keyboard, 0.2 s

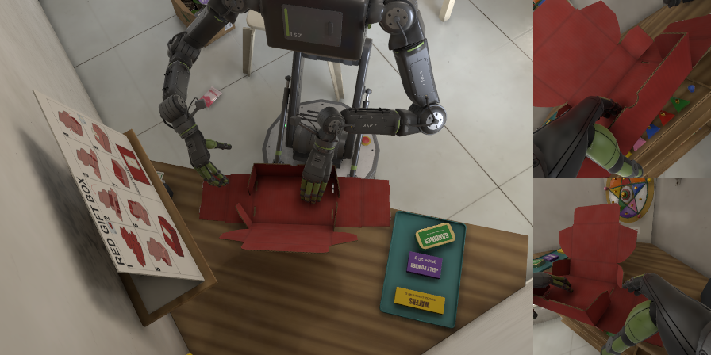R -250 1378 661, 67 74 -8, -5 -6 -100, 96, tips 15 -12 123, 21 105 124, 4 107 125, -13 107 121, -28 104 103. L 1 1462 630, -1 100 -5, 40 5 91, 96, tips 16 8 123, 21 -106 124, 4 -106 125, -13 -106 122, -28 -103 103. Base. Camera 2315, -9 91 40, 100 9 0

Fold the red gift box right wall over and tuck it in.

R> a5 r1 s14 j8 L> x1
